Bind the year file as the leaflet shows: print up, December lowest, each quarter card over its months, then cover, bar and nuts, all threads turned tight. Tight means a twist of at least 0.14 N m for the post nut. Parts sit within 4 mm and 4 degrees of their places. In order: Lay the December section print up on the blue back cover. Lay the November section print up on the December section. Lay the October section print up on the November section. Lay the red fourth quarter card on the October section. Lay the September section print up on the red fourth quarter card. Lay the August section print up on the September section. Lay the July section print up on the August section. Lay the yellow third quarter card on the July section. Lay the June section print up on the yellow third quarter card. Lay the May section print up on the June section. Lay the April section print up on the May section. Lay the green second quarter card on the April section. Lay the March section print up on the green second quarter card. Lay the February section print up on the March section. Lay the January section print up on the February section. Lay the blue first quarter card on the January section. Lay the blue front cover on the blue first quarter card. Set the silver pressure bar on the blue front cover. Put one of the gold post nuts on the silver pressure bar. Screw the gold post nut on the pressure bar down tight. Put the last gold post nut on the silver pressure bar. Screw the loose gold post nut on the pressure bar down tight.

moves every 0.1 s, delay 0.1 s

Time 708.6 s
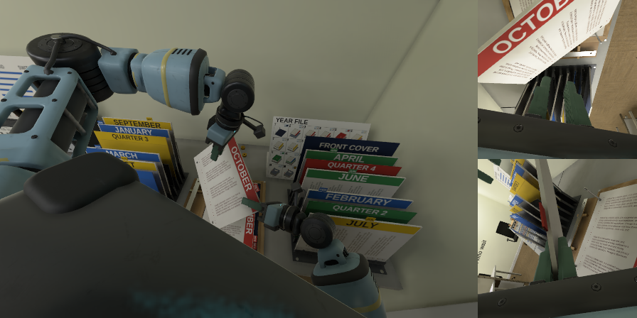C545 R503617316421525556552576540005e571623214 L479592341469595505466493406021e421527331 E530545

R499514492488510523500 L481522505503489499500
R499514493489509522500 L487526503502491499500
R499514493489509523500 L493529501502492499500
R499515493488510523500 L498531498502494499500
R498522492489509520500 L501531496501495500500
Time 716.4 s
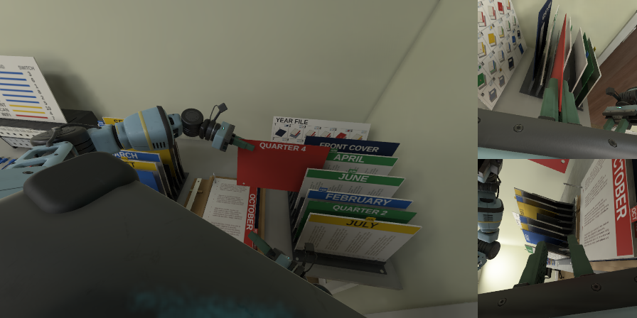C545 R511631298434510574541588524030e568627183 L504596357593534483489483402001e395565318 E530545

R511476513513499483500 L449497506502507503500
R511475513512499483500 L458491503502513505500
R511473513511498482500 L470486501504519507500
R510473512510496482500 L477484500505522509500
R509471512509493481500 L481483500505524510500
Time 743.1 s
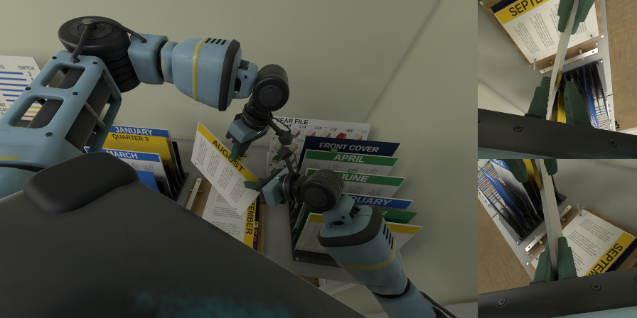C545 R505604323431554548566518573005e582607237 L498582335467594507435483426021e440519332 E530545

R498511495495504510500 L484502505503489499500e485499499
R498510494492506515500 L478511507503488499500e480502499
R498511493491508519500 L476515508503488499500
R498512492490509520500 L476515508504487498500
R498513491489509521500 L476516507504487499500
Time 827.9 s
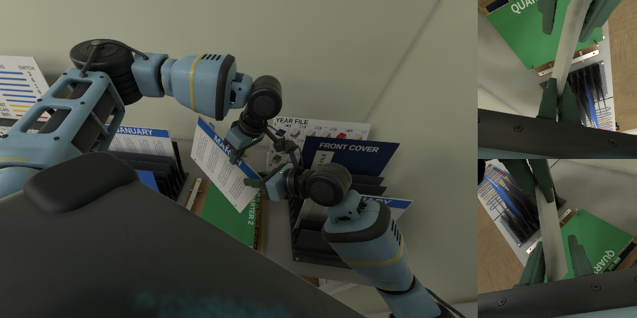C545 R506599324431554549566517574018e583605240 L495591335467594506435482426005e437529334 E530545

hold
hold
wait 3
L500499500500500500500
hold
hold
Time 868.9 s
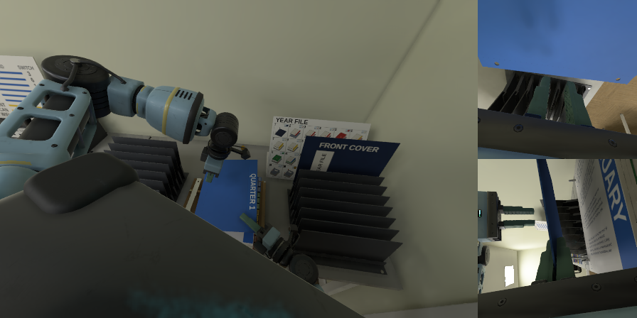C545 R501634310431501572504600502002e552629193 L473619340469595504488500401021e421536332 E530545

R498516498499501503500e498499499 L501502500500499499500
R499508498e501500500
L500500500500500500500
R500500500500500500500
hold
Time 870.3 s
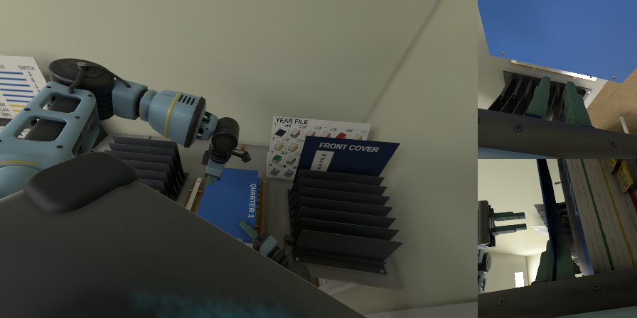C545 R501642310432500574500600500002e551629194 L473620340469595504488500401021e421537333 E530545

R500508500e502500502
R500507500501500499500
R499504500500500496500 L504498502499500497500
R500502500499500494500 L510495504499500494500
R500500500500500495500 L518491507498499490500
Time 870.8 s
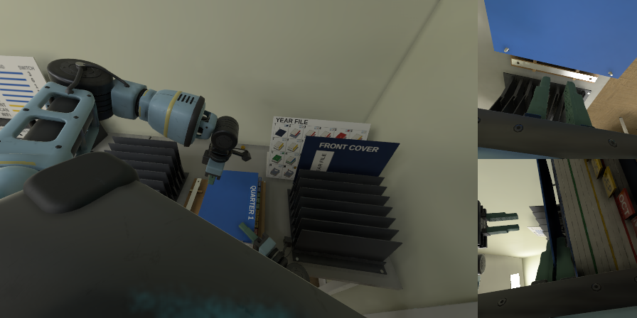C545 R501645310433504574505600499002e554629194 L475619341474596503488500401021e420537332 E530545

R500500500500500497500 L525488509497499487500
R500500500500500498500 L529485512496499484500
L531484512496498483500
L531484512496498483500
L532484512496499482500
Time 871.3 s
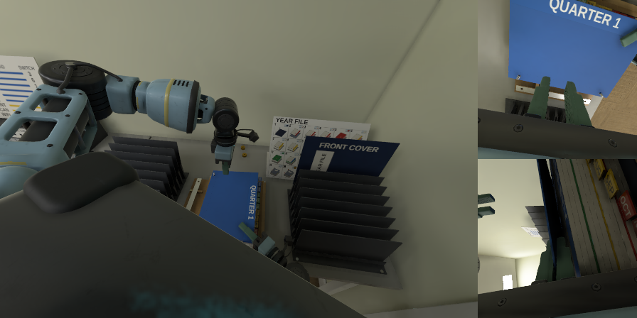C545 R501645310433506574508600499002e555629194 L491612347502600496491496400021e418537332 E530545

L532483512496499482500
L532483513496498483500e502501501
L532482513496498483500e503501501
L531482512496498482500e503505501
L531482512496499482500e503507501
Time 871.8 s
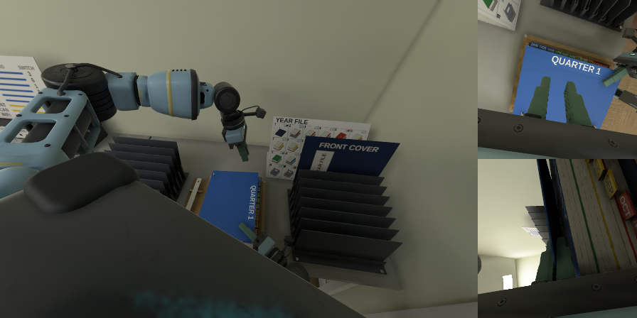C545 R501645310433506574509600499002e555629195 L508602355535593490492492401021e419539332 E530545

L531483512496499483500
L531482513496498483500
L530481513496498482500
L530481512496498482500
L530482512496498482500
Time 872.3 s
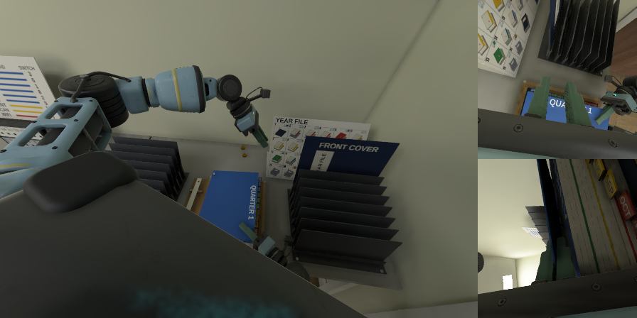C545 R501645310433506574508600499002e555629195 L525592362563576485492488401021e423545334 E530545

L531486511496498482500
L531491509496499483500e514517503
L531496507496499483500e515520502
L531501505496498482500e516526500
L531506504496498482500
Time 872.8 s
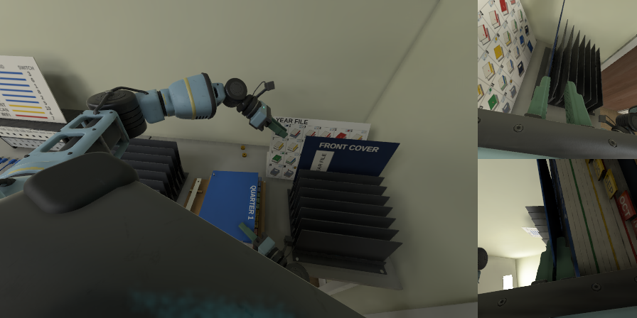C545 R501645310433506574508600499002e555629194 L542588366584551483489484402021e431555335 E530545

L528509503497498484500
L521509501497498488500
L514504500498499492500
hold
L502501500
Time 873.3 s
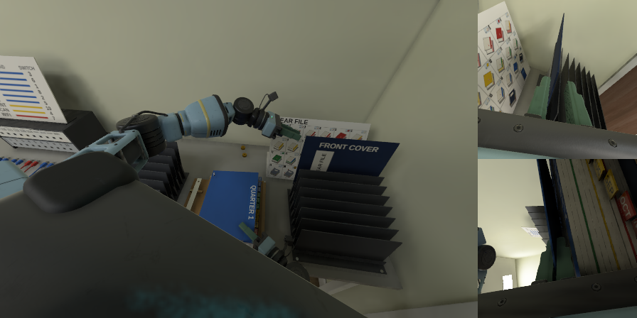C545 R501645310433506574508600499002e555629195 L552592367593533482488482402021e438567333 E530545

hold
hold
hold
hold
R500500500500500500512 L506502499
L513504497
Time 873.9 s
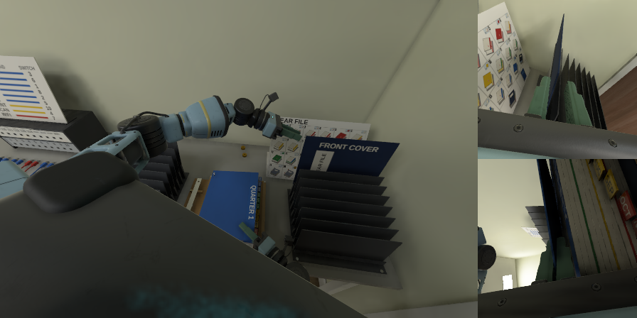C545 R501645310433506574508600499006e555629195 L553592367593534483488483402021e440567333 E530545

L521507495
R501503500500500499500 L525510495
L527510495e524504499
L527509496e525502498
L523507496e521503498
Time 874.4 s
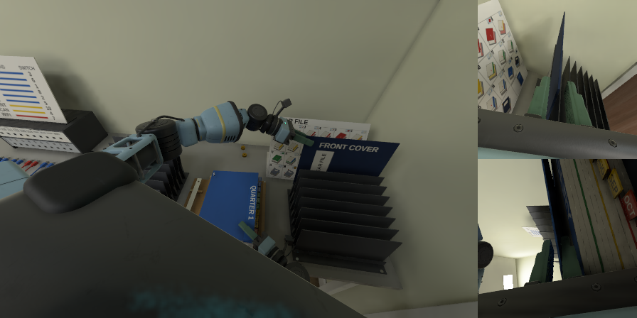C545 R501644310433506574508600499012e555629194 L566597365592534482488482402021e452570332 E530545

L517505497500499500479e515502497
L508504499
hold
hold
R501503499 L500500500
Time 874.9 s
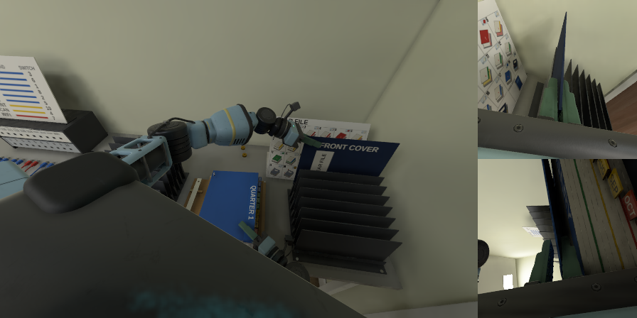C545 R501644310433506574508600499013e555629195 L570598364593534483489483402003e456570332 E530545

R502503493 L500494501
R504503485 L497487503
R506503477 L485482504
R507503471500500500504 L469483506
R507500470 L453489508e456495503
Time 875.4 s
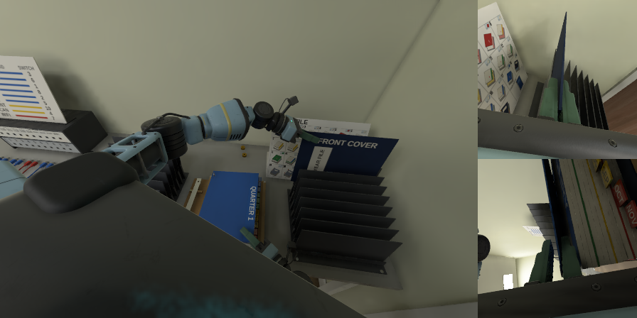C545 R503644302433505574508600500014e556629186 L563593366592535483489482402003e449567333 E530545

R506495472499499500517 L443494509e449497500
R506482479500499500500 L439498509e448499496
R506472487502499497500 L440497508e450499493
R507468500504499491500 L440498508e453501489
R507472508504500485500 L439500508e457505486
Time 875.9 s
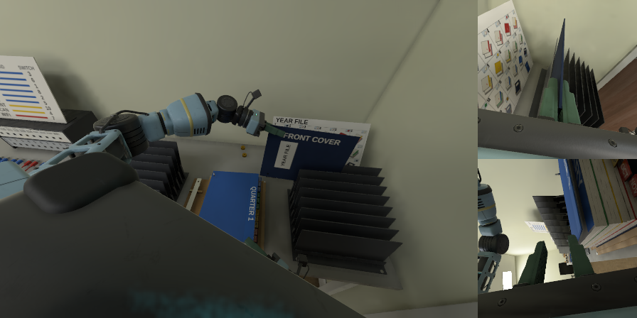C545 R507633293433508574514599503031e564627178 L531591370592534483489482402003e421566331 E530545

R507474512505501482500 L439500509e459503484
R508475513505501481500 L439501508e462498485
R509475512505501481500 L440500508e465494485
R509475512505501481500 L441499507501502500500e470492485
R509475513505501481500 L449493500502507502500
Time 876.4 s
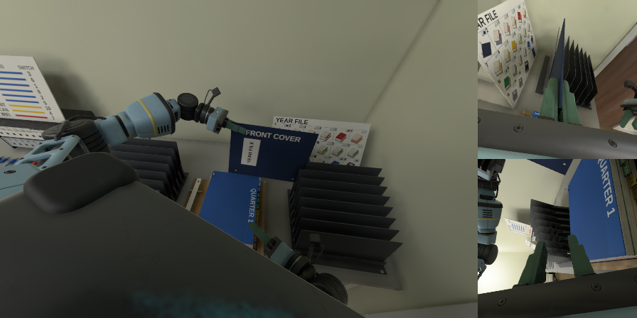C545 R511619300440523576547587511031e562628185 L498590374592534483488483402003e402564322 E530545

R509475513505501481500 L459486491502514505500
R509474512505499481500 L470481485504519507500
R509474512505497482500 L476478482505522509500
R508473512505495482500 L478476481505523509500
R507472511506492483500 L479476481504523509500
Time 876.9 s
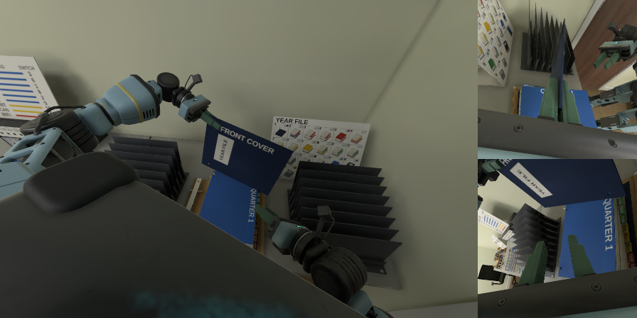C545 R516605306448535577574564521031e565627202 L480580365575549455457485411003e401557324 E530545

R506471511506489483500 L481478483504521508500
R506470511506485482500 L483481486504518507500e507484506
R505470510506482483500 L488487490502513505500e505486504
R505472509505480485500 L493492494501507503500
R504472508505478486500 L497495497501503501500
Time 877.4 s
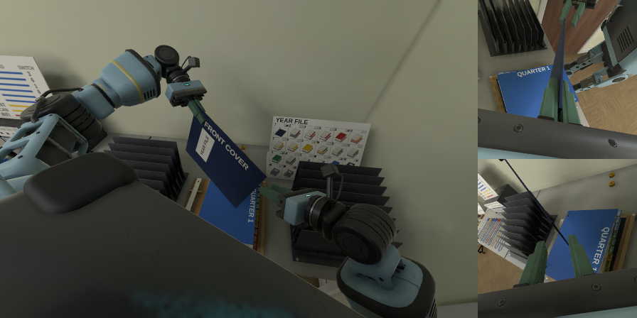C545 R519589312439545566580535549031e583615225 L472571358554559440435483426003e404550326 E530545

R503474507504478487500 L499498499500501500500
R500480508504482489500
R495488509503486491500
R487501512501492495500
R480511514500497499500
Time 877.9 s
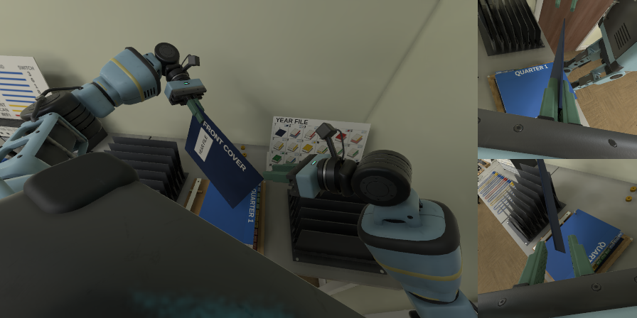C545 R517581317431554549566518573031e589601241 L472571358553559439435483426003e405550326 E530545

R478517515
R478517514
R482514512
R486511509501500500470
R492506505
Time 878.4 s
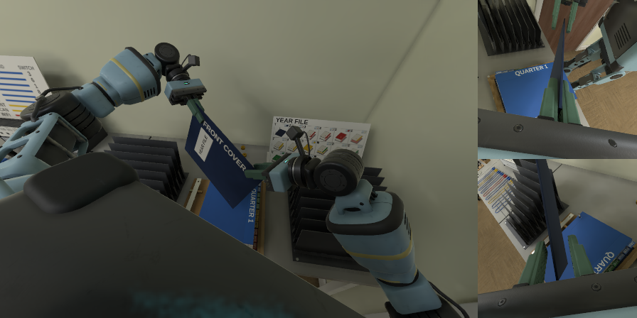C545 R506589324431553549565517574021e581602244 L472571358553559439435483426003e405550326 E530545

hold
hold
hold
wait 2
R501501500500500500523
hold
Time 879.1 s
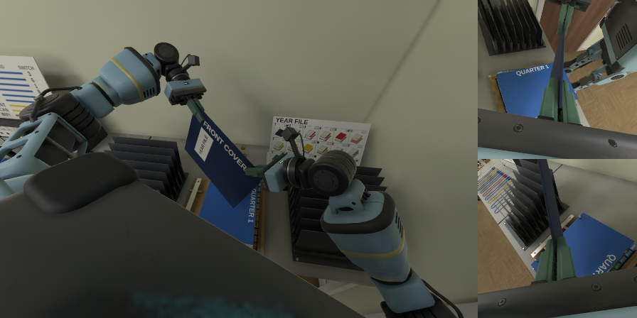C545 R506590324431553549565517574007e581603244 L472571358553560440435483426003e404550326 E530545

R500500500
hold
R499500500
R498504500501501502500
R497509500503501503500
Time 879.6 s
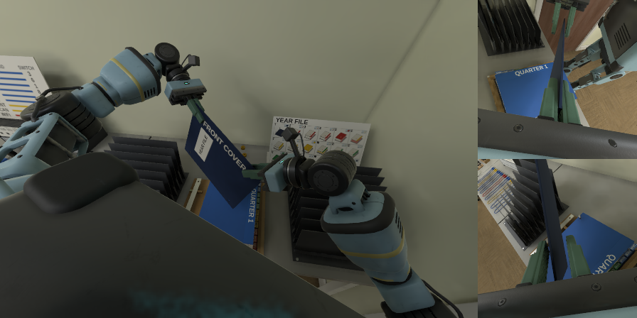C545 R505590324431552550566517573026e580603243 L472571358553559439435483426003e405550326 E530545

R497511500504501504500
R498510500503501504500
R499506500502501502500
hold
hold
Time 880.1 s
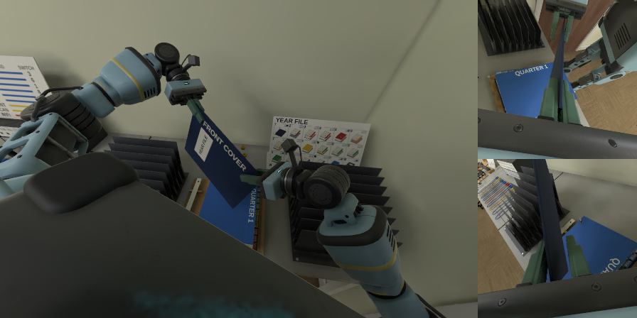C545 R504594324429547553566517573026e579608239 L472571358553559439435483426003e405550326 E530545

R500500500500500500474
hold
hold
hold
hold
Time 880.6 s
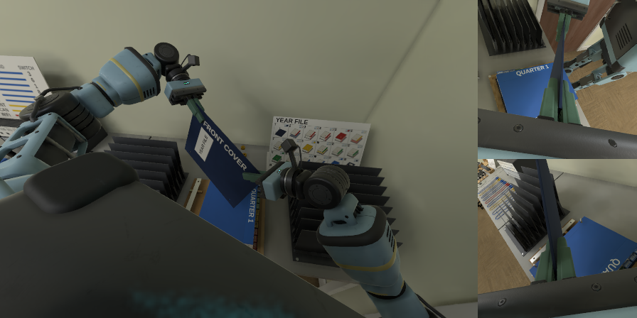C545 R504594324429546553566517574003e579608239 L472571358554559440435483426003e404550326 E530545

hold
L500500499499501500518
hold
hold
hold
R499502500 L498498502
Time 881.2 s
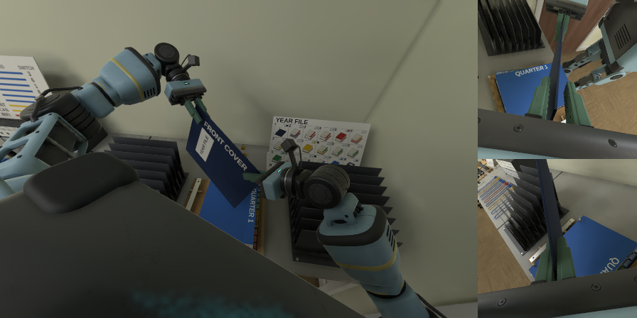C545 R504594324429547553566517573003e579607239 L472571358553559439435483426021e405550326 E530545

R498507499 L494493507
R498510498 L490488512
R499509498500500501500 L488486514
R499508499 L488486515
R499508499500500502500 L488486515500501501500e512483505
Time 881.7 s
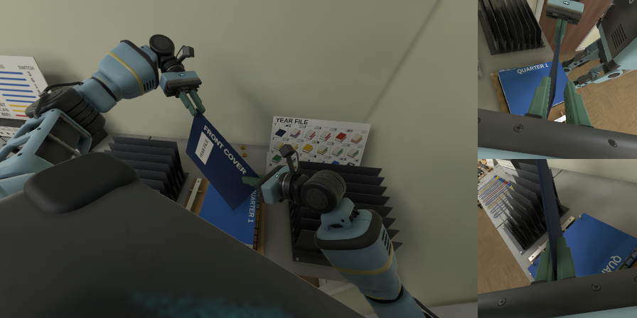C545 R504599324429547553566518573003e579609237 L467565364553559439435483426021e408548328 E530545

R499510497498501505500e494509489 L488488514502500503500e508476503
R500511495496503509500 L488491512504498506500e502476499
R500513493493505513500 L494506500507495512500e488486494
R501513492491507517500 L503520487510493516500e475495488
R500515491489508519500 L508528479512492519500
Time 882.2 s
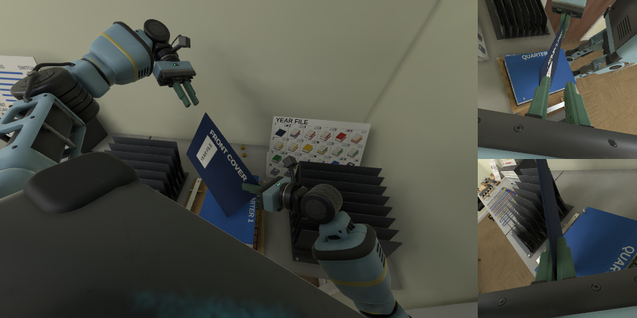C545 R504605321425539553566538565003e575616228 L463566366546572448442480421021e405539327 E530545

R501517490488508521500 L509531477513492520500
R502516490487508522500 L509531477514492521500
R502517490487509522500 L509532477514492521500
R502517490487509522500 L509531477514492520500
R502518490487509522500 L508530476513491520500
